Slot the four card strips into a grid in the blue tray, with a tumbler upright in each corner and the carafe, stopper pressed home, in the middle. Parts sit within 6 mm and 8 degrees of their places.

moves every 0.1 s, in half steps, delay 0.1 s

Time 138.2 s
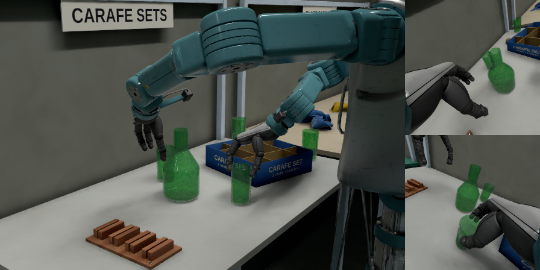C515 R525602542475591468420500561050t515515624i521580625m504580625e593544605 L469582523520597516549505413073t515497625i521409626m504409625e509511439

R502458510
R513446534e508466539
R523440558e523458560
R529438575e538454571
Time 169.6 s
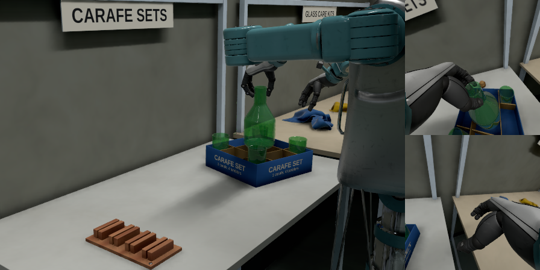C515 R595582667458591494487500599074t515502625i521591626m504591626e686515634 L545561614515591538593500462032t515478624i521431625m504430625e522519524

hold
hold
L500496498
hold
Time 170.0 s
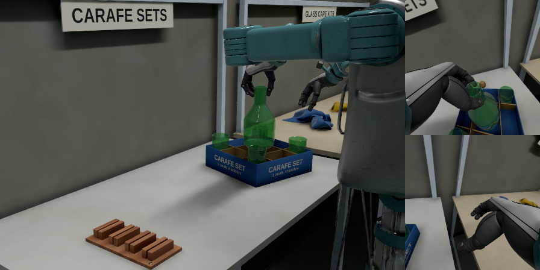C515 R595582667458591494487500599074t515502625i521591626m504591626e686515634 L545561614515591538593500462032t515478624i521431625m504430625e522519524

hold
hold
Rt500504500i500496500m500495500 L502506500496500501500
Rt500510500i500490500m500489500 L501514498494500501500
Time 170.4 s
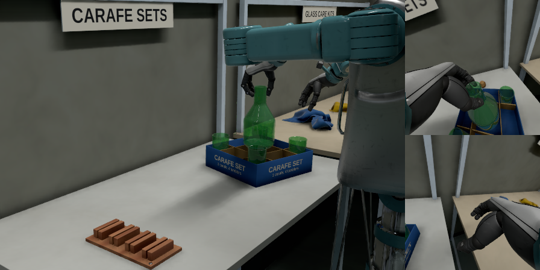C515 R595582667458591494487500599074t515502625i521591626m504591626e686515634 L545561614515591538593500462032t515478624i521431625m504430625e522519524

Rt500511500i500489500m500488500 L501524498
Rt500510500i500489500m500489500 L500528500498500500500
Rt500503500i500496500m500495500 L500532500
Rt500502500i500496500m500497500 L500534500
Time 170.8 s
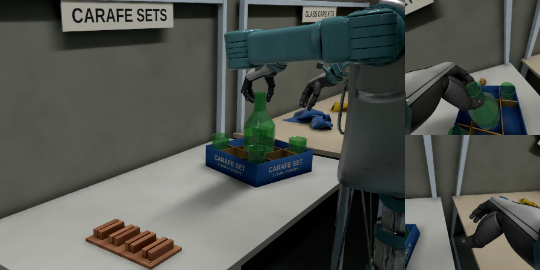C515 R595582667458591494487500599050t515514625i521579626m504578626e686515634 L545567613514593535593500462032t516478625i521431625m504430625e523521524

Rt500503500 L500536500
L500538498e504516499
Rt500505499i500496499m500498499 L501536498e504514499
Rt500502500i500499500m500499500 L502530500e504514499
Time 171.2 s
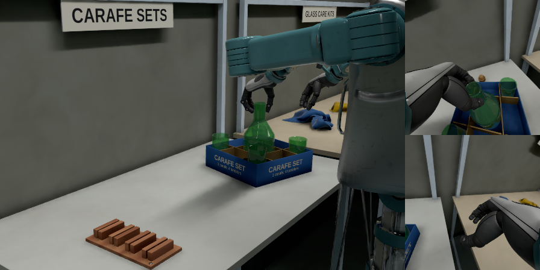C515 R595582667458591494487500599044t515517625i521576626m504576625e686514634 L545576613514593535593500462032t516478625i521431625m504430625e524526524

L500522500e502512500
Rt500499500 L500512500e502508501
Le500502500
hold
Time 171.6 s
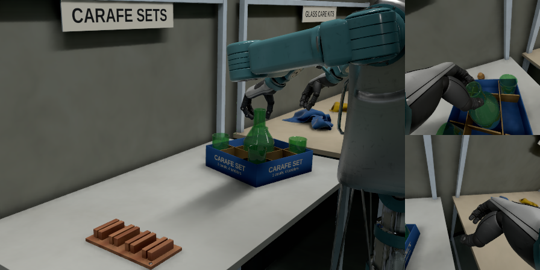C515 R595582667458591494487500599043t515518624i521576626m504576626e686515634 L545580614514593535593500462032t516478625i521431625m504430625e524528524

L500500498t502474492
hold
L500502500t501480495i499513497m501507498
Lt500493499i500505499m500502499
Lt500501500i500499500m500499500
Lt500501500i500499500m500499500
Lt500501500i500498500m500498500
Lt500502500i500498500m500498500
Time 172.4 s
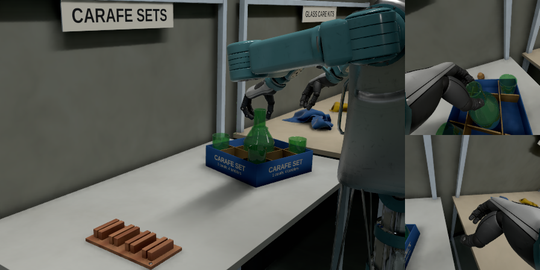C515 R595582667458591494487500599043t515517624i521576626m504576626e686515634 L545580614514593535593500462037t516480625i522428626m504428625e524528524

Lt500505500i500495500m500494500
Lt499510499i499488499m500490500
Lt499508500i499490500
Li500494500
Lt500501500
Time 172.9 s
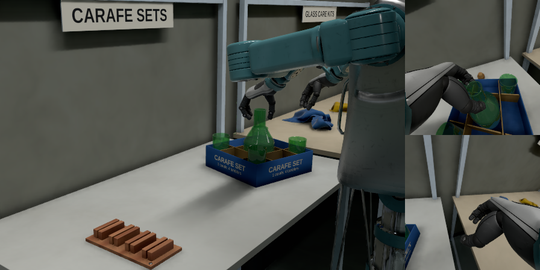C515 R595582667458591494487500599043t515517624i521576626m504576626e686515634 L545580613514593535593500462056t515489624i521417625m504419625e524528524

L500500500
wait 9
L500496500502500493500
L498490499507500486500
L495482497511500477500
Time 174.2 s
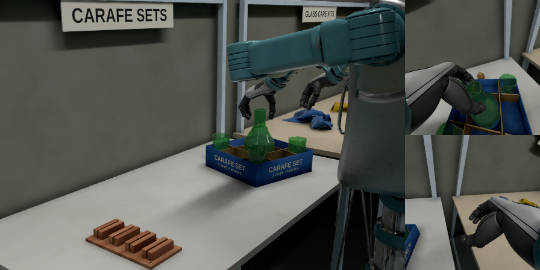C515 R595582667458591494487500599043t515517624i521576626m504576626e686515634 L545580613516592536593498462056t515489624i521417626m504418625e524528524

R496500499 L493478498513498470500
R480502495500498498500 L493476498515498468500
R458506490501496498500 L491478498517498467500
R430510484501494498500 L487482499516498465500e476512461
